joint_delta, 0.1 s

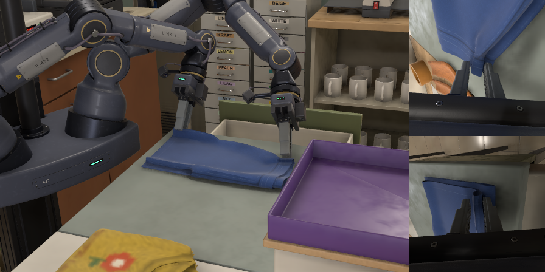R joints -68 83 11 47 -39 102 57, 294 247 192, 26 -56 -79, -33 72 -61, 18. L joints 55 44 45 88 -5 36 3, 581 309 192, 48 -54 -69, -30 64 -71, 20. Torso joints 466. Base. Camera 1350 -613 760, -69 61 -40, 68 74 -4

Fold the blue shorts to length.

R501501509487510490500500 L516498505497503512487500 B500500500
